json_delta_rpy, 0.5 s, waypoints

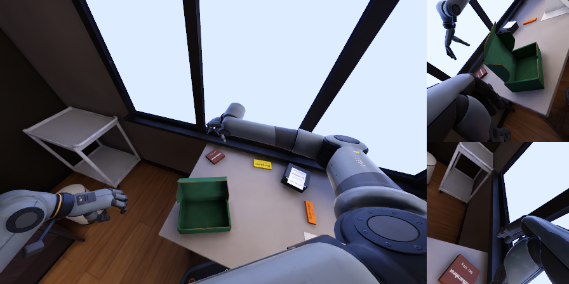R 668 -174 1019, 6 -8 -99, 85 53 1, 96, tips 16 -12 122, 29 105 124, 6 107 125, -18 107 121. L 368 267 1031, 0 1 -100, -40 92 1, 31, tips 16 -23 123, 26 -70 124, 6 -71 125, -15 -71 121. Base. Head -14 46. Camera 126 -20 1548, 68 -17 -72, -25 -97 0

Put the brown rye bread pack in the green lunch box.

{"right": {"position": {"x": 38.8, "y": -2.3, "z": -178.5}, "rotation": {"roll": 0.0, "pitch": 0.1, "yaw": -3.4}, "thumb": {"thumb_x": 0.1, "thumb_y": -0.3, "thumb_z": 0.2}, "index": {"index_x": -0.3, "index_y": 1.5, "index_z": -0.2}, "middle": {"middle_x": 0.0, "middle_y": 0.1, "middle_z": 0.0}, "ring": {"ring_x": 0.5, "ring_y": -0.2, "ring_z": 0.5}}, "left": {"position": {"x": 1.6, "y": 0.3, "z": -0.8}, "rotation": {"roll": 0.0, "pitch": 0.1, "yaw": 0.0}, "thumb": {"thumb_x": 0.1, "thumb_y": -0.4, "thumb_z": -0.1}, "index": {"index_x": 0.4, "index_y": 0.0, "index_z": 0.0}, "middle": {"middle_x": 0.0, "middle_y": -0.1, "middle_z": 0.0}, "ring": {"ring_x": 0.2, "ring_y": -0.1, "ring_z": 0.0}}, "base": {"forward": -0.1, "left": 0.0, "turn_left": 0.0}}
